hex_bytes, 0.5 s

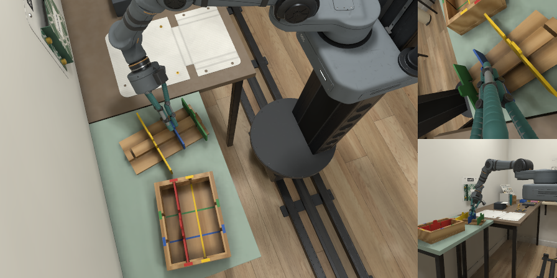R -127 959 433, 38 69 -61, -85 0 -53, 10. Base. Camera 1024, -1 93 37, 100 1 0

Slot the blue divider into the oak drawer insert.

A2681D65674F7F78A1FFC800800800
